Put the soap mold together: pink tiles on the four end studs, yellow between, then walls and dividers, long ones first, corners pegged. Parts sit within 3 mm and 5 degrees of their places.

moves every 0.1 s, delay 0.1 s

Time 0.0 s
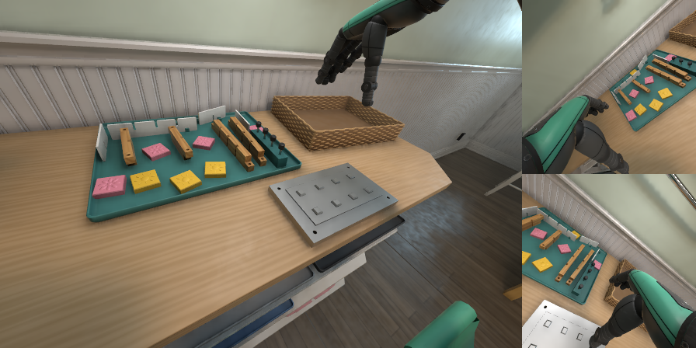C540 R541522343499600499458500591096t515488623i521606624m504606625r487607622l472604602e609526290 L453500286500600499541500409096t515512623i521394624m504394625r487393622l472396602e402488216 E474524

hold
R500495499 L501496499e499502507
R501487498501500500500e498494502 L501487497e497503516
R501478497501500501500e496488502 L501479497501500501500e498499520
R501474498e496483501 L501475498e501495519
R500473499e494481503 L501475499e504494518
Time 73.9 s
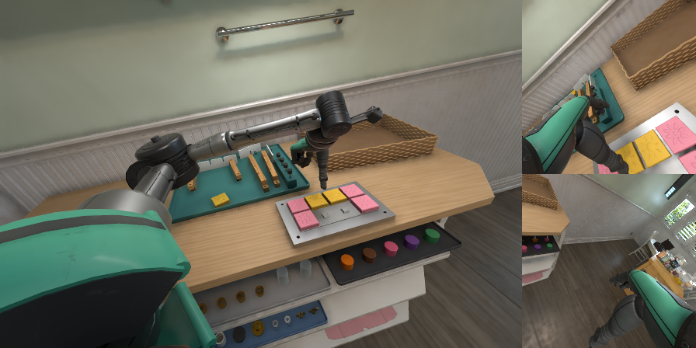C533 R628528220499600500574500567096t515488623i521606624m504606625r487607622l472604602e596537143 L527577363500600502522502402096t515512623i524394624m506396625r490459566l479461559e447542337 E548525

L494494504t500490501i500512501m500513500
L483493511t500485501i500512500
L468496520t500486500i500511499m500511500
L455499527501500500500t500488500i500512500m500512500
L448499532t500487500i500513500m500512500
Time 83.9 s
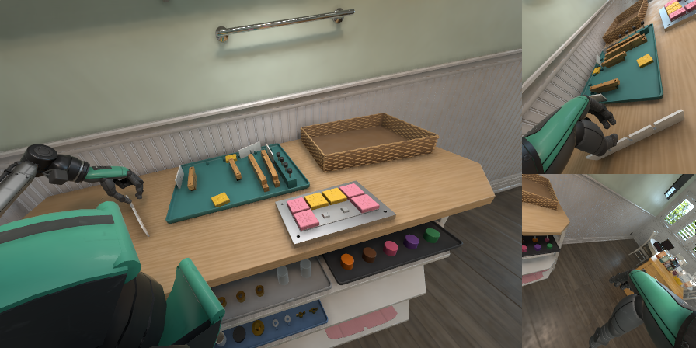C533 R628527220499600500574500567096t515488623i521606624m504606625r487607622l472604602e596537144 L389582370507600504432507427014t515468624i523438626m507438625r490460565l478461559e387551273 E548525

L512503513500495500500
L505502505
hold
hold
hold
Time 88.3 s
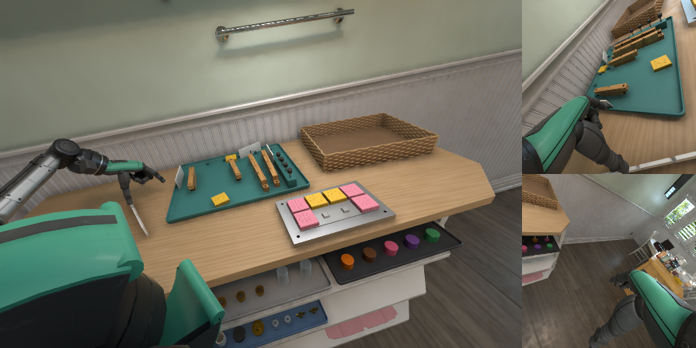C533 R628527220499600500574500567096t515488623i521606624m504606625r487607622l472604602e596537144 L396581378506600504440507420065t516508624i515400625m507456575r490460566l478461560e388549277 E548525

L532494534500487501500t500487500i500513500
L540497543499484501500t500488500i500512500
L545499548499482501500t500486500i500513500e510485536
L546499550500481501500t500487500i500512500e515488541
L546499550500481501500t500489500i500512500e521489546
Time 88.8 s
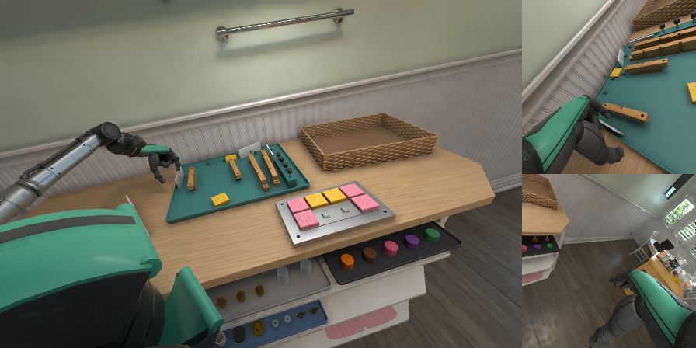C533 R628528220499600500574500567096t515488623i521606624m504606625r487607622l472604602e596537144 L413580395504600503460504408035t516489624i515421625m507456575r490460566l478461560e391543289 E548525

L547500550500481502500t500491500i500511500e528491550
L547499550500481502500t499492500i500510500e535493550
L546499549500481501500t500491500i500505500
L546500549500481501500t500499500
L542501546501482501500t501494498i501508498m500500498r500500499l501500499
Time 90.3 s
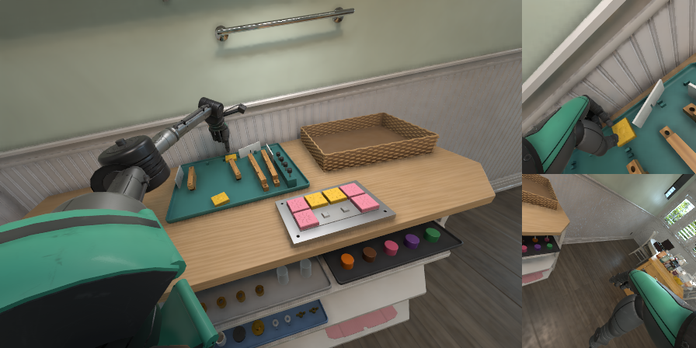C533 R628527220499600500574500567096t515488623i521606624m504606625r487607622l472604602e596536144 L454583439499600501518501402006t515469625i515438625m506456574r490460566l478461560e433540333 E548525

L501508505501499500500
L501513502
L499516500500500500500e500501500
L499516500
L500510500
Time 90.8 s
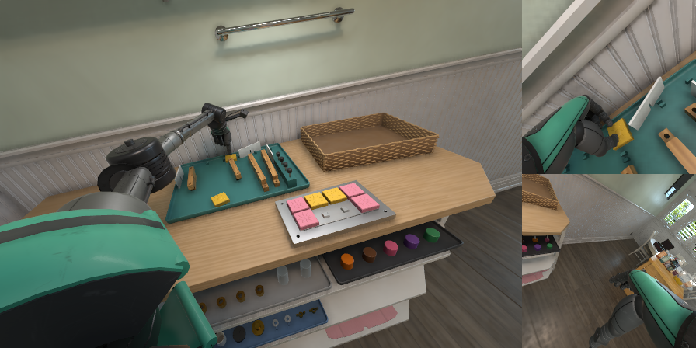C533 R628527220499600500574500567096t515488623i521606624m504606625r487607622l472604602e596537144 L455589441499600502519502402007t515469624i515438625m506456575r490460566l478461560e435541334 E548525

L500507500
L500504500
L501503499
L503502497
L504502495
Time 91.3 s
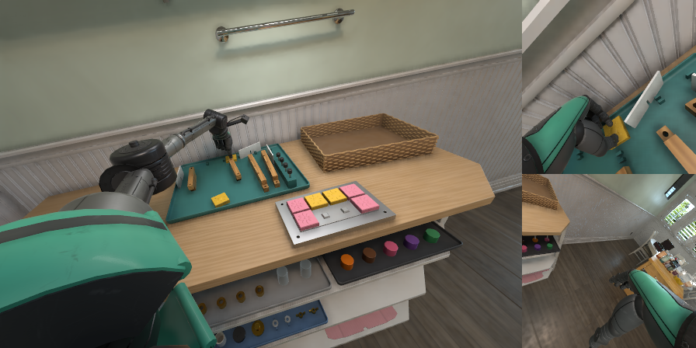C533 R628528220499600500574500567096t515488623i521606624m504606625r487607622l472604602e596537144 L455593441500600502519502402006t515468624i515438625m506456575r490460566l478461560e435542334 E548525

L506502493
L506501493
L505501495t500502501
L503501497
L502501498
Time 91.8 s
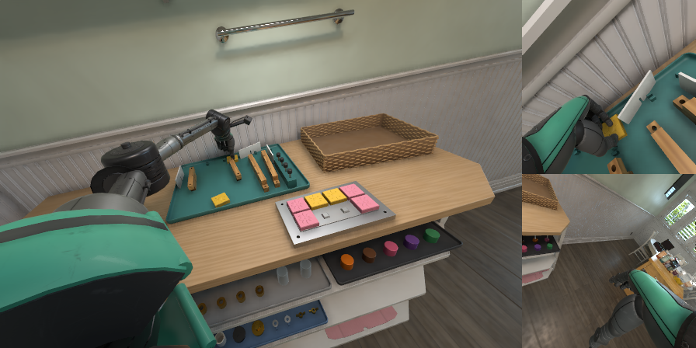C533 R628528220499600500574500567096t515488623i521606624m504606625r487607622l472604602e596537144 L458593438500600502519502402007t515469624i515438625m506456575r490460566l478461560e432542333 E548525

L501500499
L500497500
L500493500
L500488500
L500487499
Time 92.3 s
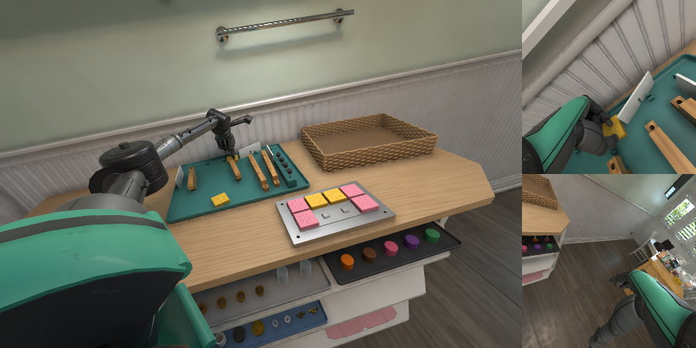C533 R628528220499600500574500567096t515488623i521606624m504606625r487607622l472604602e596537143 L458591438500600502519502402007t515469625i515438625m506456575r490460566l478461560e432541332 E548525

L500492499
L500497500
hold
hold
hold
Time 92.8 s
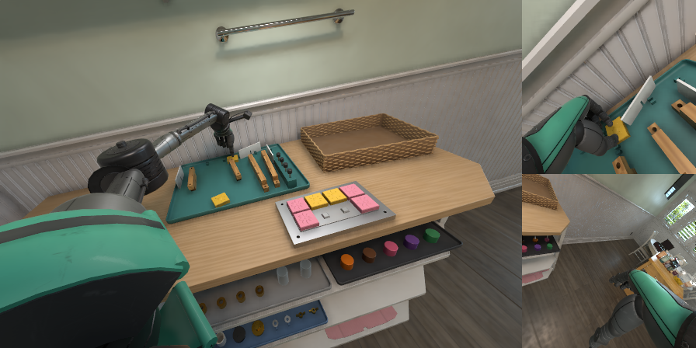C533 R628528220499600500574500567096t515488623i521606624m504606625r487607622l472604602e596537144 L458588438500600502519502402007t515469625i515438625m506456575r490460566l478461560e432541332 E548525

hold
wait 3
L503500502500500504500t500505500i500494500
L505500504500500508500t500511500i500489500
L506500504500500509500t500516500i500484500
L505501504500500509500t500513499i500487500
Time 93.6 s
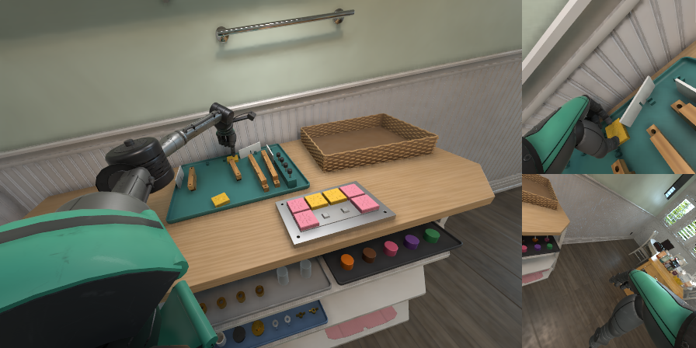C533 R628528220499600500574500567096t515488623i521606624m504606625r487607622l472604602e596537144 L459588439492600502518503402017t515476625i515431625m506456575r490460566l478461560e435541334 E548525

hold
L500500501500500502500
hold
hold
hold
L500500500
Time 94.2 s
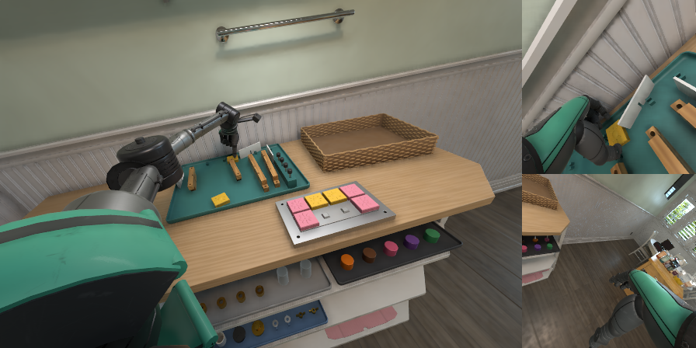C533 R628528220499600500574500567096t515488623i521606624m504606625r487607622l472604602e596537144 L460589440486599502518504402033t515486624i515420625m506456574r490460566l478461560e439541335 E548525

L500502500
L500506500
L499510500
L499511500
L500510500501500500500
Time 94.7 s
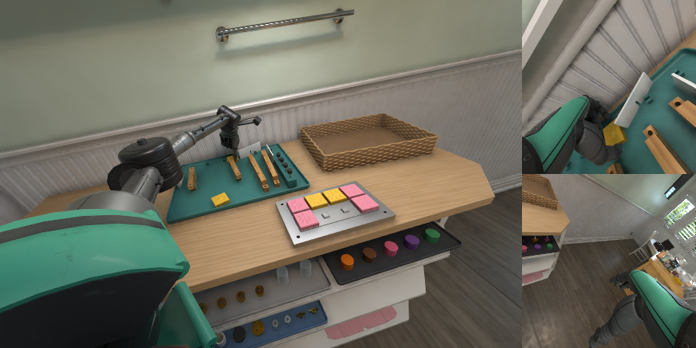C533 R628528220499600500574500567096t515488623i521606624m504606625r487607622l472604602e596537144 L460592440486599502518504402033t515486624i515420625m506456574r490460566l478461560e439542335 E548525

L500507500
L500504500
L500503499
L500503499
hold
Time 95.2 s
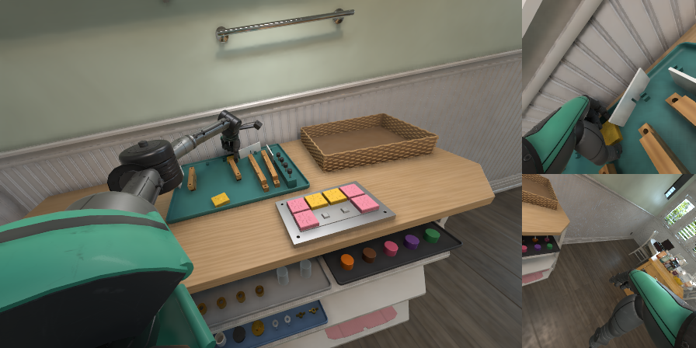C533 R628528220499600500574500567096t515488623i521606624m504606625r487607622l472604602e596537144 L460595440486599502518505402033t515486624i515420625m506456574r490460566l478461560e439543335 E548525

hold
Lt500501501
hold
Lt500496500i500502500
Lt500495500i499505500
hold
Lt500496500i500501500
Lt501495499i501505499m500500499r500500499
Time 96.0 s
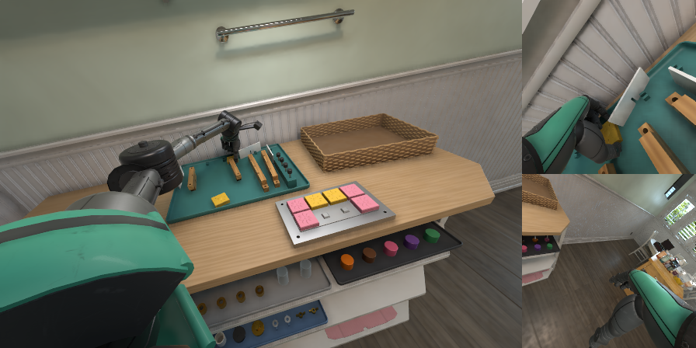C533 R628528220499600500574500567096t515488623i521606624m504606625r487607622l472604602e596537144 L460596440486599502518505402029t515483624i515423625m506456574r490460566l478461560e439543335 E548525

Lt501488498i502512498m500500497r500500497l501499498
L500499500t501483497i502518497
L500495500m500500497r500500497l501499497
L500489500t501483497i502517497m500500497r500500497
L500476499t501482497i501517497m500500497r500500497l500500498
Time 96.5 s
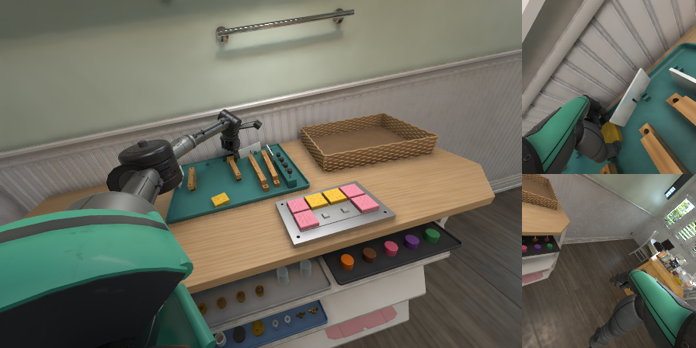C533 R628528220499600500574500567096t515488623i521606624m504606625r487607622l472604602e596537144 L460594440486599503518505402022t515479624i516428625m506456571r490460563l479460557e439543335 E548525

L501466499t501486497i501513497m500500497r500500497l500500498
L504461494499502500500t500492499i500507499m500500497r500500497l500500498
L508463488499505500500t499509503i498491503m500500506r500500505l500501504e489487497
L506477490499505500500t499506504i498493504
Lt499504503i499496503
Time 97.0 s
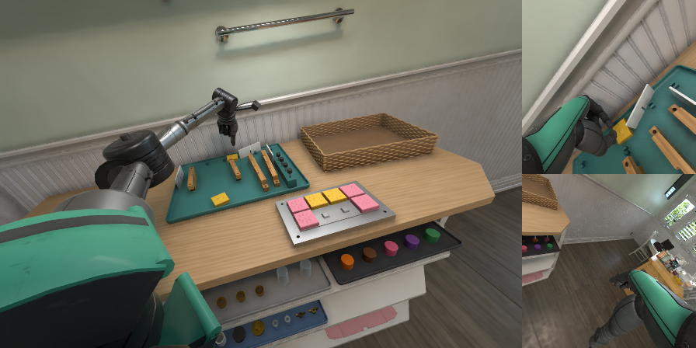C533 R628527220499600500574500567096t515488623i521606624m504606625r487607622l472604602e596536144 L462576436486599503513505401003t515466623i516439624m506457570r490460563l479461557e435538334 E548525

Lt500497501i500502501m500500502
L500500501t500494500i500505500
L500499500t500494500i500505500
Lt500495500i501505500
Lt500495500i501506500
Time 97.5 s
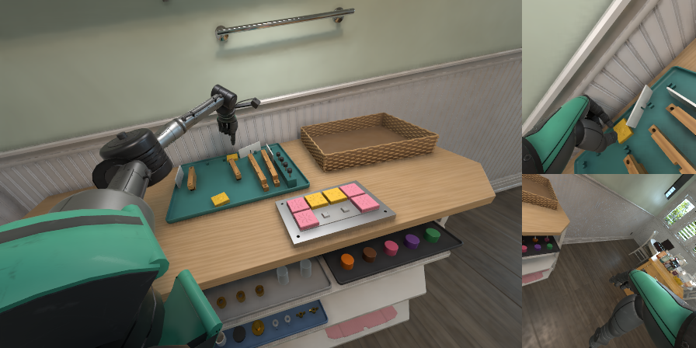C533 R628527220499600500574500567096t515488623i521606624m504606625r487607622l472604602e596536144 L462575436486599502512504401000t515463625i516441626m506457574r490460566l479461559e435537334 E548525

L499500500t500505500i500497500
L497500503500499500500t500508500i499494500
L494500507500498500500
L489501512499497500500
L486503515498496500500
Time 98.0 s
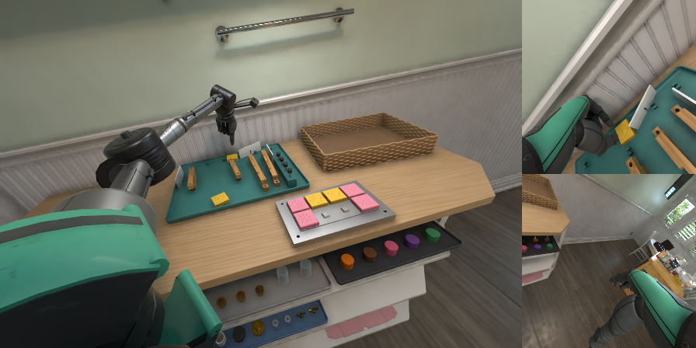C533 R628527220499600500574500567096t515488623i521606624m504606625r487607622l472604602e596537144 L460575438486599501514504401005t515468625i515438626m506457574r490460566l479461559e436537334 E548525

L489508512499496500500
L494513507
L497516503
L499517501
L499518500
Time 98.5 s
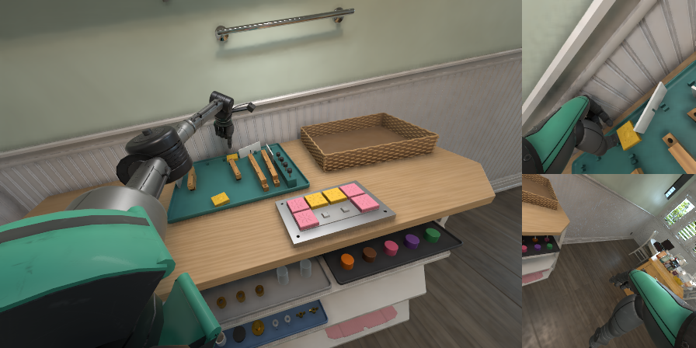C533 R628527220499600500574500567096t515488623i521606624m504606625r487607622l472604602e596536144 L456582442486599499519502402006t515469625i515438626m506457574r490460566l479461559e445538336 E548525

L500518500
L500518500
L500516500
L500511500
L500506500
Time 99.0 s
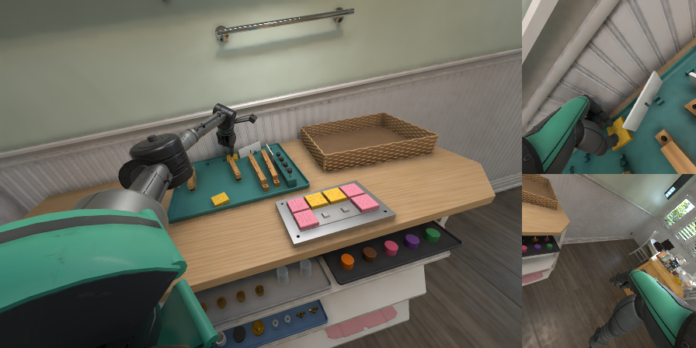C533 R628527220499600500574500567096t515488623i521606624m504606625r487607622l472604602e596536144 L456591443486599499519502402006t515469625i515438626m506457574r490460566l479461559e444542336 E548525

L500503500
L500503499
L501503497
L501504494
L502504492
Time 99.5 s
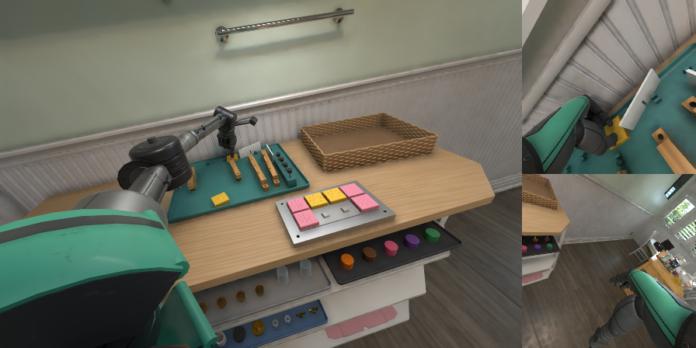C533 R628527220499600500574500567096t515488623i521606624m504606625r487607622l472604602e596537144 L457593442486599500519502402004t514467624i515438626m506457574r490460566l479461559e443542336 E548525

L502504491t501503501
L502504491t501504501
L502504491t501505501i500501499
L501504493t501506501
L500504495
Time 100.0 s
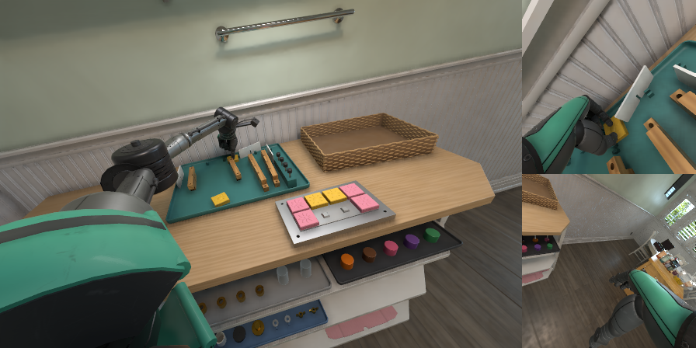C533 R628527220499600500574500567096t515488623i521606624m504606625r487607622l472604602e596537144 L458593437486599500519503402004t515467624i515438625m506456574r490460566l479461559e436542334 E548525

L500503498t500502500i500501500
L500502499t499499500
L500498499i500502500
L500494501
L503489505500500500500t500499500
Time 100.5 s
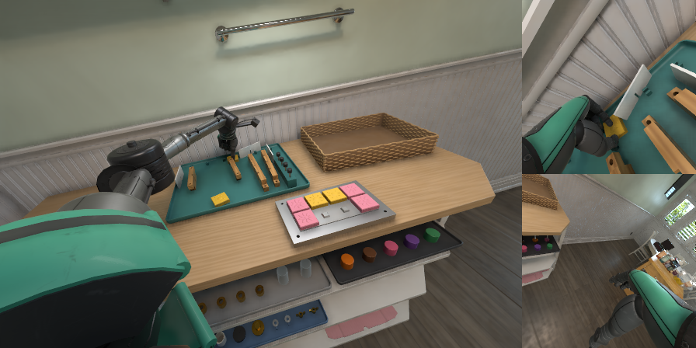C533 R628527220499600500574500567096t515488623i521606624m504606625r487607622l472604602e596536144 L458592436486599500519502402007t515470625i515438625m506457574r490460566l479461559e435542334 E548525

L507487508501500500500
L506491505
Li500499500
hold
L499500500
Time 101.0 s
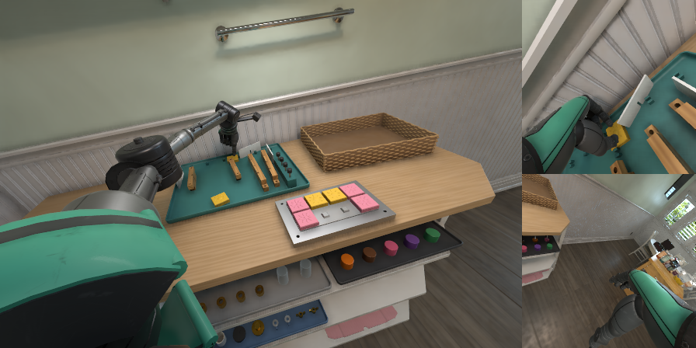C533 R628527220499600500574500567096t515488623i521606624m504606625r487607622l472604602e596536144 L460588439486599500519503402007t515469625i515438625m506457574r490460566l479461559e438541335 E548525

hold
hold
L500500500
L499500500
hold
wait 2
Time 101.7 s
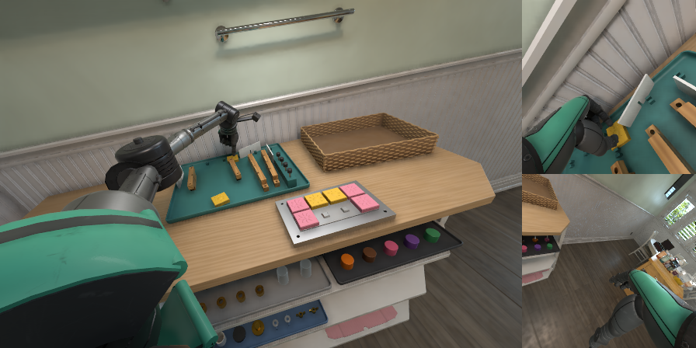C533 R628527220499600500574500567096t515488623i521606624m504606625r487607622l472604602e596536144 L460588439486599500519503402007t515469625i515438625m506457574r490460566l479461559e438541335 E548525

Lt500506500i499494500
Lt500512500i499488500
Lt500516500i499483500
Lt500513500i500487500
hold
hold
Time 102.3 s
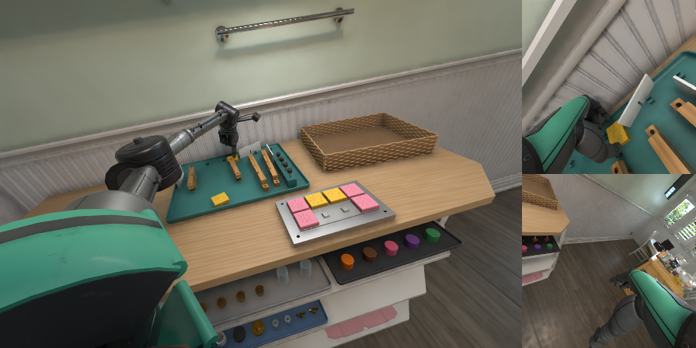C533 R628527220499600500574500567096t515488623i521606624m504606625r487607622l472604602e596536144 L460588439486599500519503402031t515485625i515421625m506457574r490460566l479461559e438541335 E548525

hold
hold
L500500501
L501502501
L502505501
L501508501
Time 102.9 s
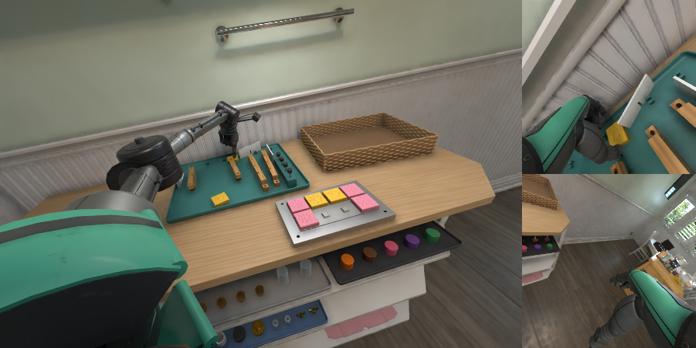C533 R628527220499600500574500567096t515488623i521606624m504606625r487607622l472604602e596537144 L460589439486599500519503402034t515487625i515420625m506457574r490460566l479461559e439542335 E548525

L499510500
L499510500
L500508500
L500505500
L500503500
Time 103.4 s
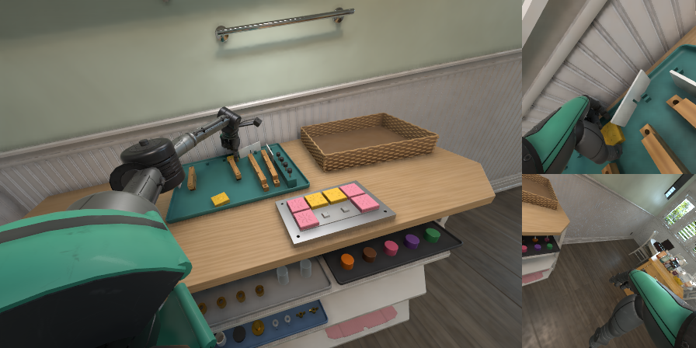C533 R628527220499600500574500567096t515488623i521606624m504606625r487607622l472604602e596536144 L460594439486599500519503402034t515487625i515420625m506457574r490460566l479461559e440543335 E548525

hold
L500502499
L500503499
L500503500
L500503500
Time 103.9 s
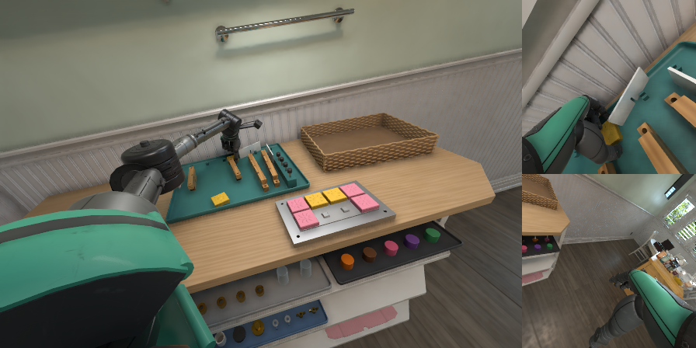C533 R628527220499600500574500567096t515488623i521606624m504606625r487607622l472604602e596536144 L460595439486599500519503402034t515487625i515420625m506457574r490460566l479461559e440543335 E548525

L500503500500500501500
hold
hold
L499502500499500500500t501501499
L499501500t502501499
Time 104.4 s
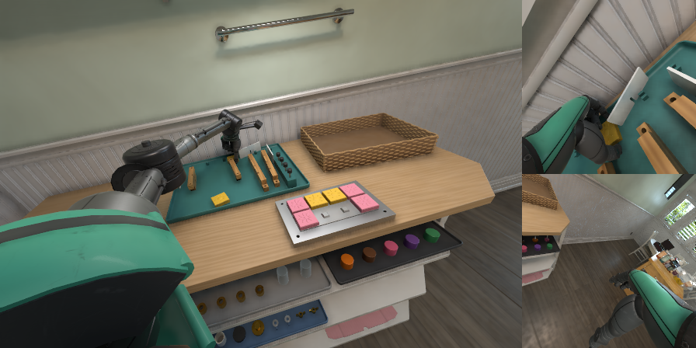C533 R628527220499600500574500567096t515488623i521606624m504606625r487607622l472604602e596537144 L460595439486599500519503402033t514487625i515420625m506457574r490460566l479461559e440543336 E548525

L500500501499499500500
Lt501501500
hold
Lt500500501
Lt499496501i500503500
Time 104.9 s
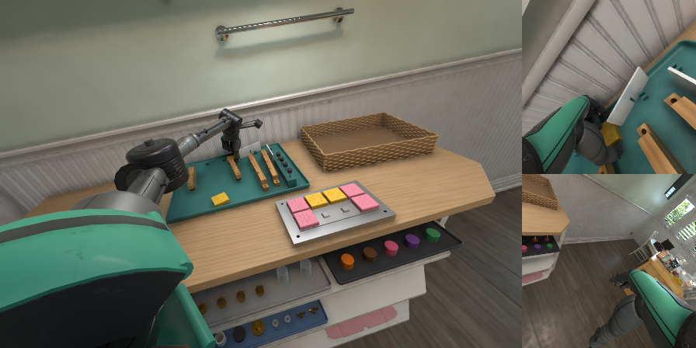C533 R628527220499600500574500567096t515488623i521606624m504606625r487607622l472604602e596536144 L460596439486599498520501402035t516488624i515419625m506457574r490460566l479461559e442543336 E548525

Lt499494500i500505500
L499500500t499495500i500505500
Lt500496500i500499500
Li500503500
Lt501491499i501510499m500500498r500500498l500500499
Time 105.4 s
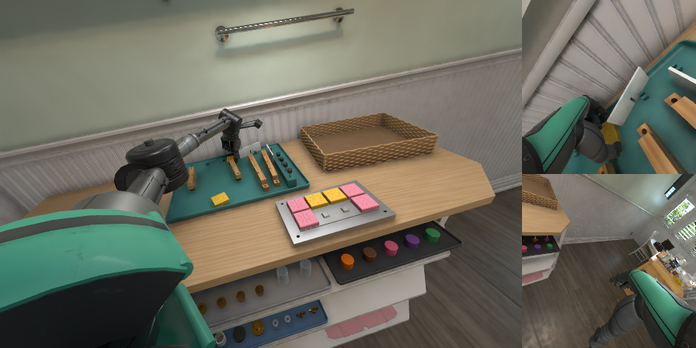C533 R628527220499600500574500567096t515488623i521606624m504606625r487607622l472604602e596537144 L460596439486599498520501402029t515484625i515422625m506457574r490460566l479461559e441543336 E548525

Lt501486497i502517497m500500497r500500497l501500497
Lt501483497i502518497m500500497
Lt501482497i502518497m500500497r500500497
L500499500m500500497r500500497l501499497
L500498501m500500497
L500495501m500500497r500500497
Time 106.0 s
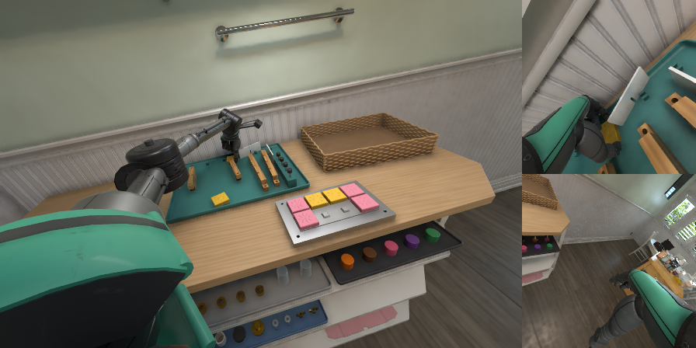C533 R628527220499600500574500567096t515488623i521606624m504606625r487607622l472604602e596536144 L460595439486599498520501402027t515482624i515424625m506456569r490460561l479460555e442543336 E548525

L500493500m500500497r500500497l500500498
L500493500
L500493500m500500497r500499498l500500498
L500489500e499493499
L500484500
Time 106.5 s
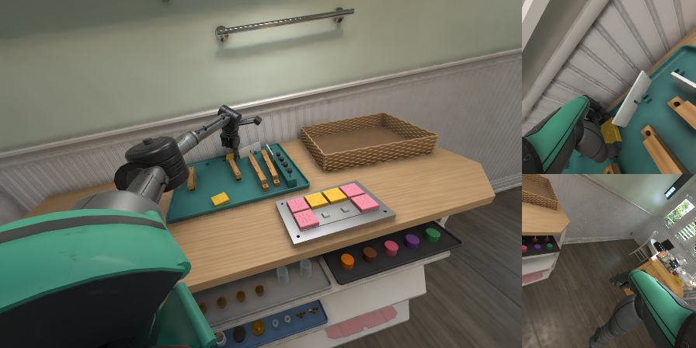C533 R628527220499600500574500567096t515488623i521606624m504606625r487607622l472604602e596536144 L460591439486599498520501402027t515482624i515424625m506456565r491459558l479460552e442542336 E548525

L500481499m500499498r499499499l500499499
L500481499
L500481500
L500482500r500499499l500499499
L500487500
